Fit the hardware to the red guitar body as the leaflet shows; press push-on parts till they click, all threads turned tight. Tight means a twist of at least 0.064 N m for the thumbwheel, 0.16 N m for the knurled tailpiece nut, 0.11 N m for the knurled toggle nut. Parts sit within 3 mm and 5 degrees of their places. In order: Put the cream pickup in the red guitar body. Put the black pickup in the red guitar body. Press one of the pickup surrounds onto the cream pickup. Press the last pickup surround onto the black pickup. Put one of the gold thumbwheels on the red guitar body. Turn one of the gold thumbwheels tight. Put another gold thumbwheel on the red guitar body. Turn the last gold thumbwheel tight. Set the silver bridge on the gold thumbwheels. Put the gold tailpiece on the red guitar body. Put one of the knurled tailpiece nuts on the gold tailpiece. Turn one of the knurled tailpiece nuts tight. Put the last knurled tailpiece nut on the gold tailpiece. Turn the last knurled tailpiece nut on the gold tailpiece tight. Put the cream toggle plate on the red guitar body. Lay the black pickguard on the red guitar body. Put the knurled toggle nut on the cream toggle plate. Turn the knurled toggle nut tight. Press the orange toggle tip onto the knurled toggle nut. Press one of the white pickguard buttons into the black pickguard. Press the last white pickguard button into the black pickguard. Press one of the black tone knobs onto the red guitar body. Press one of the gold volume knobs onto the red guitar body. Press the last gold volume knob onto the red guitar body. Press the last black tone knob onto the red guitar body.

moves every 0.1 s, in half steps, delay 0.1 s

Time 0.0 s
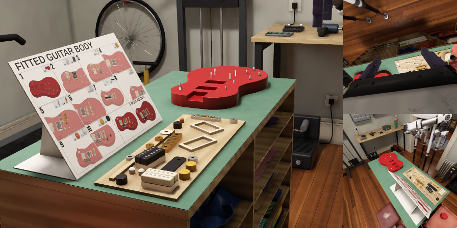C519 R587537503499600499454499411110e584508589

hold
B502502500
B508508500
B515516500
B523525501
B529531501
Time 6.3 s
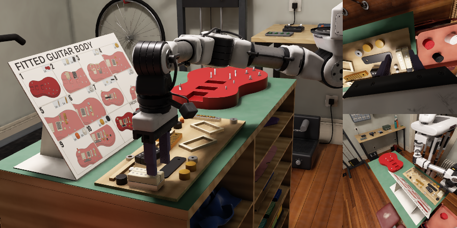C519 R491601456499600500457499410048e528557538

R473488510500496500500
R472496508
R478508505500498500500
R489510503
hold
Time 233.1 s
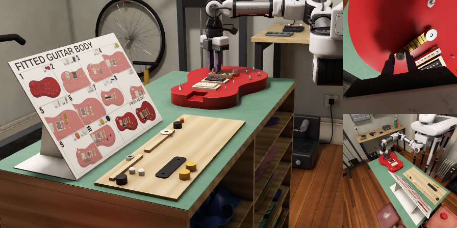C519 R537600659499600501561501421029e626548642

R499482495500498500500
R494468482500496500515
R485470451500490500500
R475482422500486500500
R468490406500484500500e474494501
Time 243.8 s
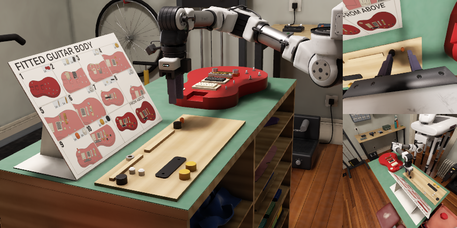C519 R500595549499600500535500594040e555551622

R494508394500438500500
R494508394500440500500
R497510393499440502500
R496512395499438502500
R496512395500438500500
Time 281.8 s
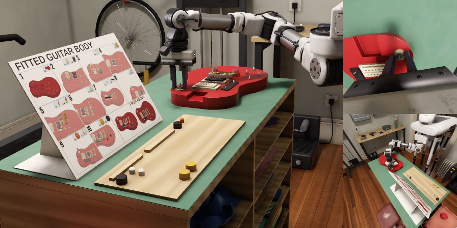C519 R503602611499600500402499519026e587559642

hold
hold
R500500500500500500484
hold
hold
hold
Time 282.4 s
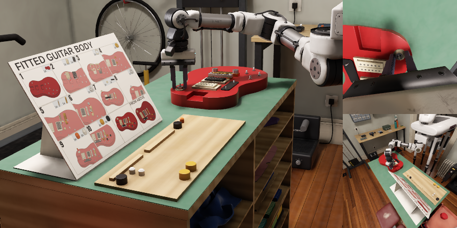C519 R503602611499600500400499510026e587559642

hold
hold
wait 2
R497500501499546502500
R497500501500590500500
R497500501500610500500
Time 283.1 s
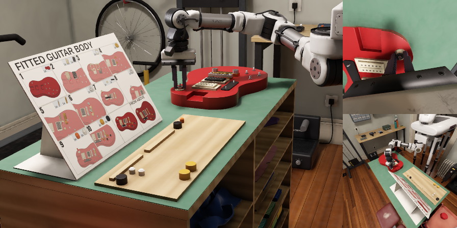C519 R503602611500600500402500521018e587559642

R497500501502612501500
R497500501502612501500
R497500501502612501500
R497500501500612500500
R497500501502612501500
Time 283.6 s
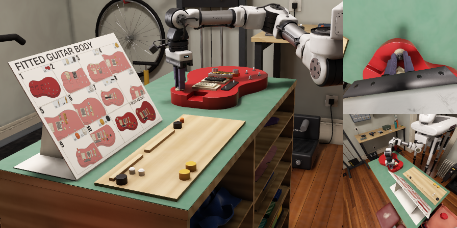C519 R503602611500600500475500597018e589551640

R497500501502612501500
R497500501502612501500e502488497
R497500501500612500500
R497500501500612500500e499494497
R497500501502614501500e499506502
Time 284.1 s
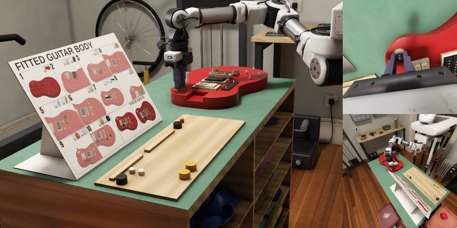C519 R503602611500600500561500579018e589547639

R497500501502614501500
R497500501500612500500e500500500
R497500501500608500500e499506502
R497500501500592500500
R497500501500572500500
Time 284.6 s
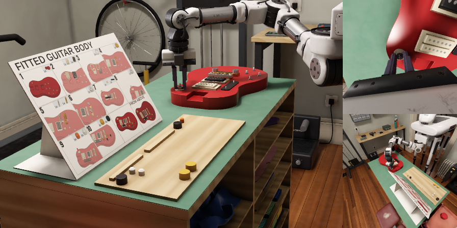C519 R503602611499600500598501483018e590547639

R499500502500554500500
R499500502500540500500
R497500501500524500500
hold
hold
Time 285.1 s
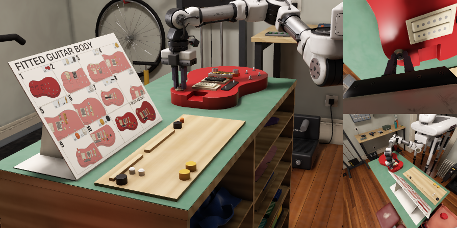C519 R503602611499600500587500450019e590544638

R500500500500500500500
hold
hold
hold
R500500500500500500510
R500500500500500500508
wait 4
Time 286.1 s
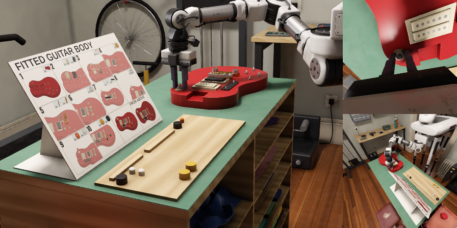C519 R503602611500600500586500449027e590544638

hold
R498482499500502500500e499504502
R498460496502502501496e496510502
R500456465502494501500e488504497
R501470426500486500500
R501486398500482500500
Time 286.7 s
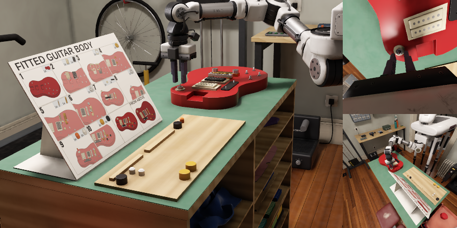C519 R503596609499600500587501450023e589545638

R502500389500482500500
R501508386500480500500
R501514386498480499500
R501520386498480499500
R502524389500480500500e437506469
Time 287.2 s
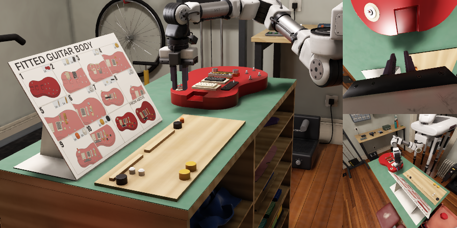C519 R503596577499600500595501467023e574542631

R502528396500480500500
R501532405498482499500
R501534428498488499500
R501530456499492502500
R500520481499494502500
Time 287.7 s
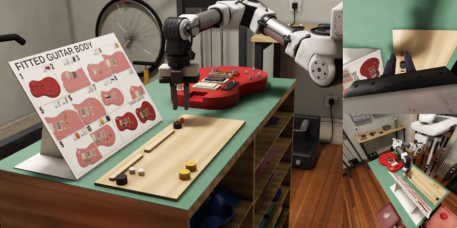C519 R504604553500600500598500482023e561544623

R501508494
hold
hold
R500510500
R500522500
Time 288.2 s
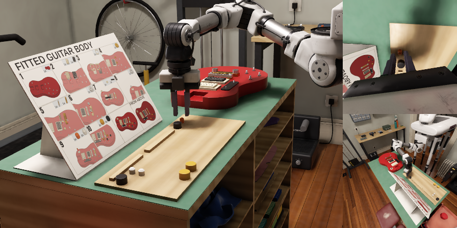C519 R504606552499600500599501484023e560545623

R500524500
R502518501
R502510501
R500504500
hold
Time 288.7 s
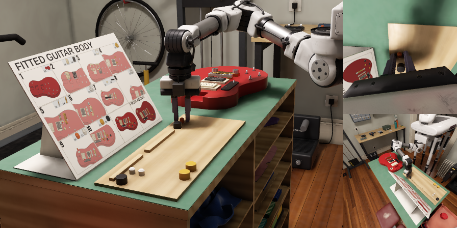C519 R504611552499600500599501484023e559547623

R500500500500500500484
hold
hold
hold
hold
hold
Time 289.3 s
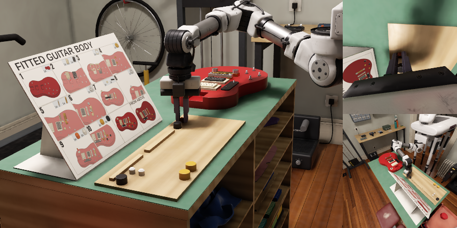C519 R504611552499600500599501484012e559547623

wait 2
R499478506
R499456518
R499442544
R500442570
R500450593e555498536
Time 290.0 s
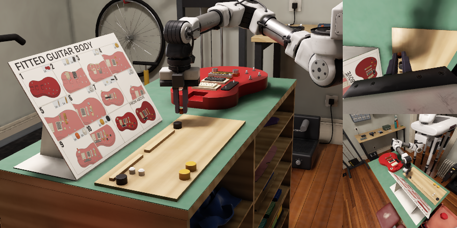C519 R504602558499600500599501484012e566543626

R498462604
R498474608
R498480611
R500486612
R498492611
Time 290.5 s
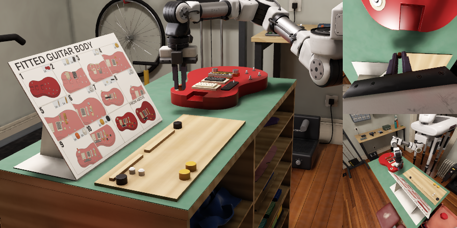C519 R504593586499600500599501484012e581544635

R499500607
R499508595e529520518
R500514570e520520514
R499516544
R499512521
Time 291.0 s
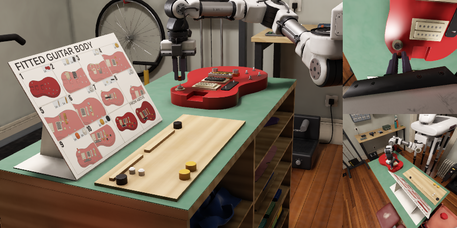C519 R503594609499600500599501484012e588548639

hold
hold
hold
R498502499
R498506499
R500508500
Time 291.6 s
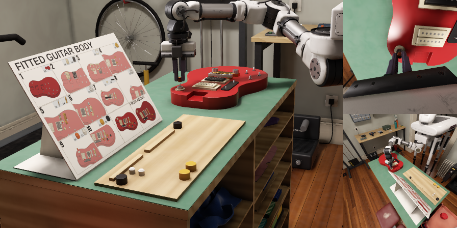C519 R503596611499600500599501484012e589549640

R500508500
R500506500
R500506500
R500506500
hold
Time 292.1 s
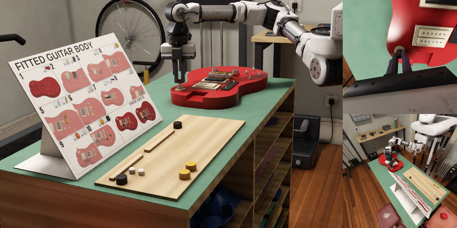C519 R503597611499600500599501484012e589550640

hold
R499508502
R500514500
R500518500
R500518500
R500516500
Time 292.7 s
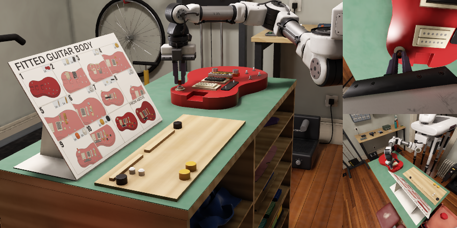C519 R503598611499600500599501484012e589550640

hold
hold
R499506502
R499504502500500500510
R499502502500500500507
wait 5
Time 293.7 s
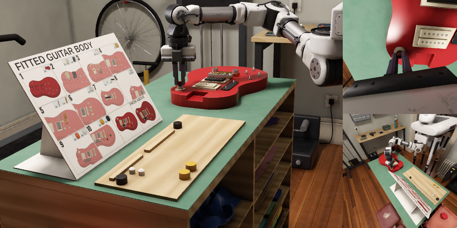C519 R503599611499600500599501484012e589550640

R500502500
R501496498
R499480495
R498462485500498500505
R492464451500492500500
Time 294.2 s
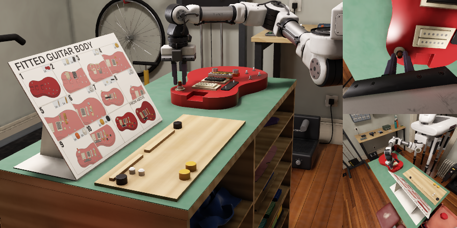C519 R503598611499600500599501484019e589550640

R487476417500486500500
R483488396500482500500
R484494392500482500500
R485498390500482500500e437496469
R483500389500480500500
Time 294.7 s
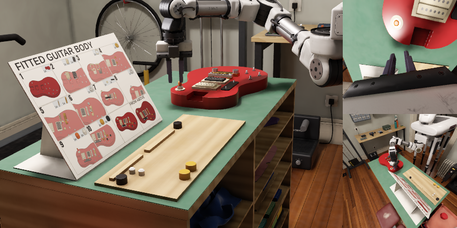C519 R499592587499600500600501498024e575545633

R481502388498480499500
R483502389498482499500
R483502389500482500500
R483504389500482500500
R483506389499482502500
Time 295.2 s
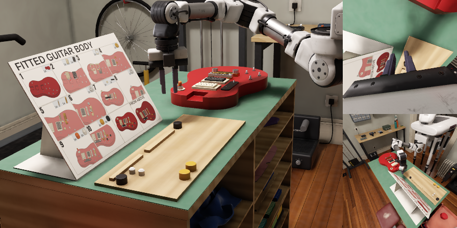C519 R495592560500600500599500513024e560543622

R483508389499482502500e434508435
R483508389500482500500
R483510389500482500500
R483510389499480502500
R483510389499480502500
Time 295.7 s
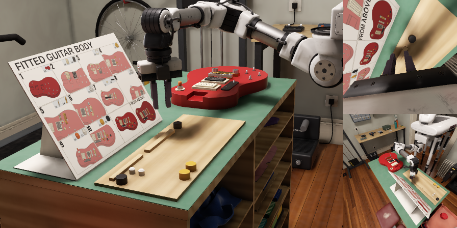C519 R490594531500600500596500530024e543544604

R483512389500482500500
R483512389500482500500
R483514389499482502500
R483514389499482502500
R482518391499482502500
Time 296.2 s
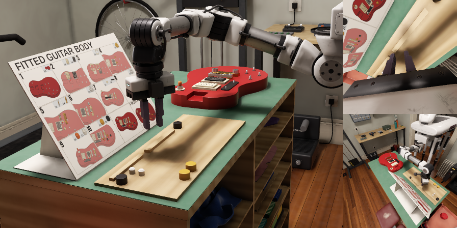C519 R485597498499600500588500547024e530547574

R484520392499482502500
R484524399499482502500
R487526410500484500500
R489528437500488500500
R493526461499492502500
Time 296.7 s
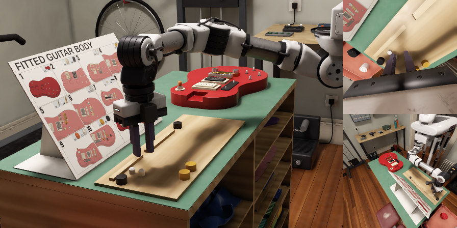C519 R481603472500600500580500560024e527553549

R496516484
hold
R497500501
hold
R499502502
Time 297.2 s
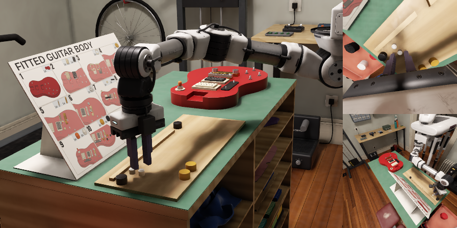C519 R480606469499600499578501562024e526555547

R500510500
R500520500
R500524500
R502520501
R502510501
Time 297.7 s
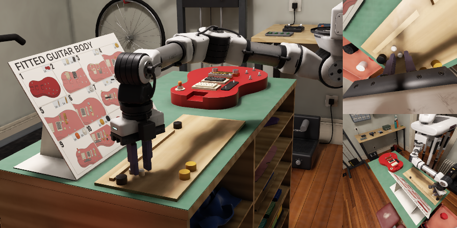C519 R480610469499600499578501562024e526557547

hold
hold
R500500500500498500483
hold
R500500500500500500500
hold
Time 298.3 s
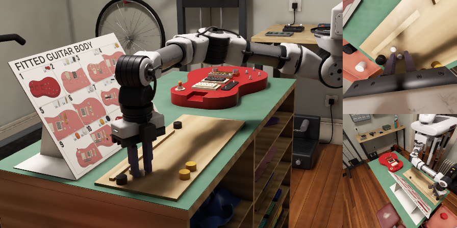C519 R481610469499600499578501563024e526557548

hold
hold
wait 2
R501478503
R504458509
R515454537
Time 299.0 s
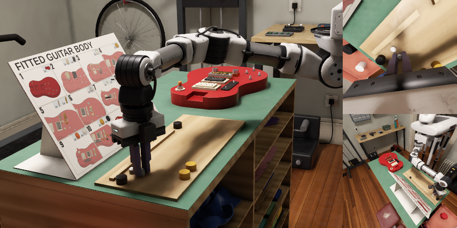C519 R481609469499600499578501563013e526556548

R530462567
R538470588e506478602
R544476597
R545482600
R544486601
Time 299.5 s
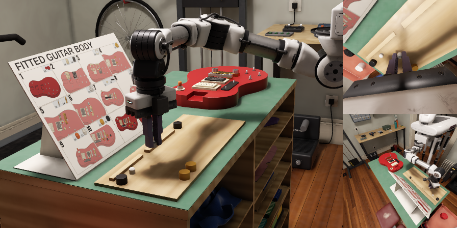C519 R488600486498600499578502563013e528549568

R544488601
R545490600
R545492600
R544492601e547502596
R546492602499500497500
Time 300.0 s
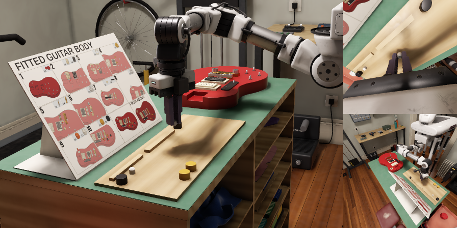C519 R501596515498600500578502563013e540545600

R546494602
R545496600
R545496600
R544496601e576514579
R544498601e581520575
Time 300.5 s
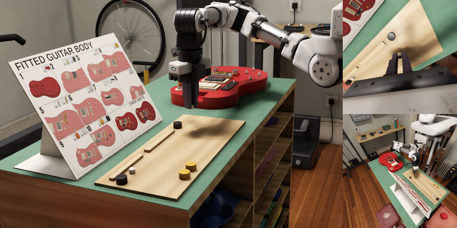C519 R513595542499600499578501563013e559547623

R545500600e585520568
R545500600e590524564
R544498601
R544500601
R545502600e609508540
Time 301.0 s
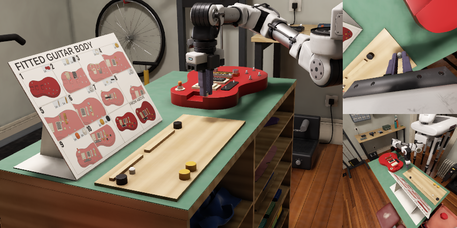C519 R524595566499600500578501563013e578552637

R545502600e615496530
R543504599e609506524
R543506599e608502514
R540508592e605494505
R535510582
